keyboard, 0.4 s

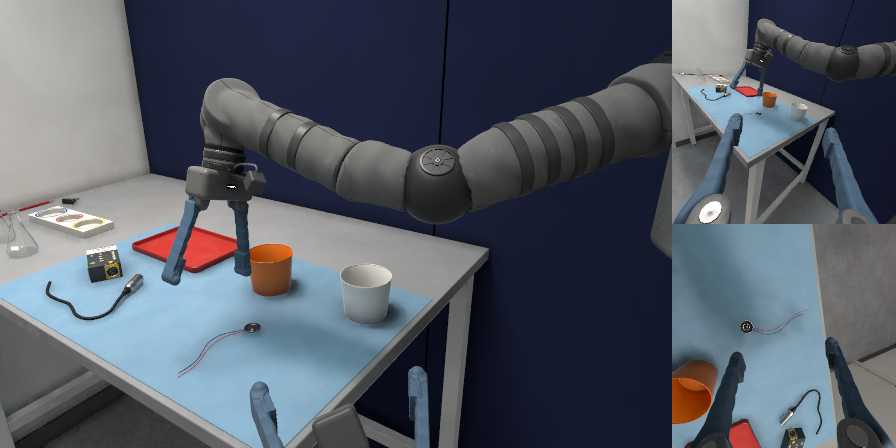R -204 347 700, -17 96 -23, -60 -29 -75, 124. L 0 297 352, -11 7 99, 99 -2 11, 124. Camera 464, 0 36 93, 100 1 0

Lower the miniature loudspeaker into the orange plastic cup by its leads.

R> f2 s3 i1 q1
